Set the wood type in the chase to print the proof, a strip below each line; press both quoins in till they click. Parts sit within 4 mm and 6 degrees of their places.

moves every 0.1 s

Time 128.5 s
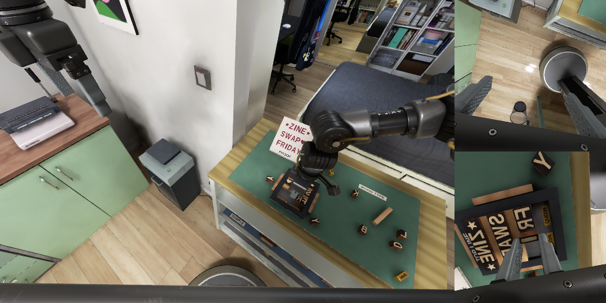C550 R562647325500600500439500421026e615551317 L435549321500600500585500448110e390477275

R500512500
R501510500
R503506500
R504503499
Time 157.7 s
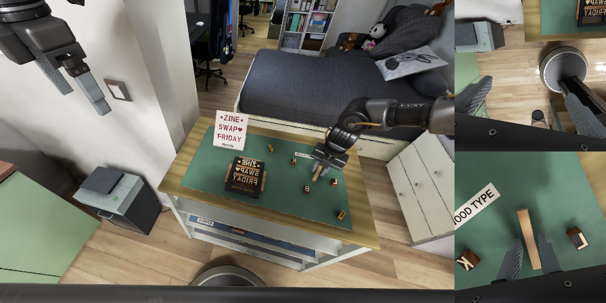C550 R594653351500600500580500441022e624548311 L435548321500600500585500448110e390476275

hold
hold
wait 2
R500494500
R499488499
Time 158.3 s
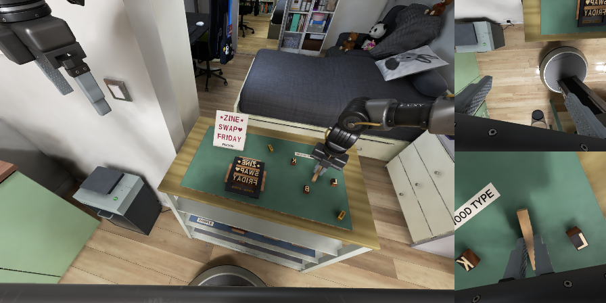C550 R594653351500600500580500441012e624547311 L435548321500600500585500448110e390476275

R496480499500502500500
R490476497500504500500
R476475495500510500500
R461479490500517500500
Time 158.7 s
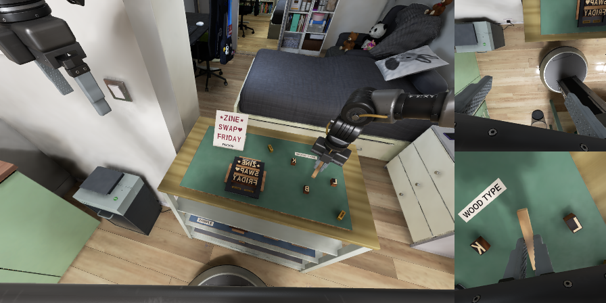C550 R591645350500600500578500437012e624543311 L435548321500600500585500448110e390476275

R444487487500525500500
R434494484499529500500e467502522
R429499483499531500500e460506525
R427500483500532500500e455506525
